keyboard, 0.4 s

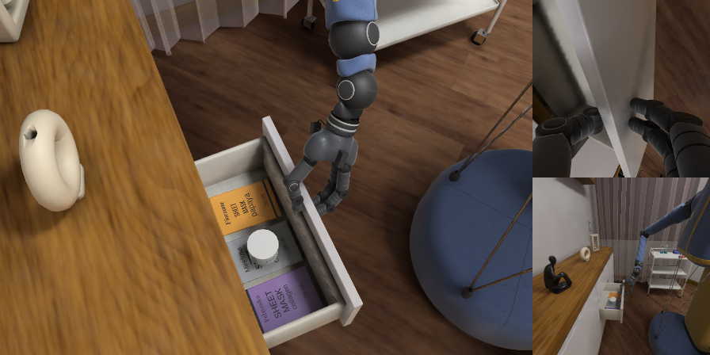R 65 983 433, -32 79 -53, 88 45 13, 21, tips 0 -23 176, 15 21 177, -15 21 177. Camera 1127, -2 89 45, 100 2 0

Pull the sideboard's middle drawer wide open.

> d53 w22 x15 thumb 0 1 0 index 0 -1 -1
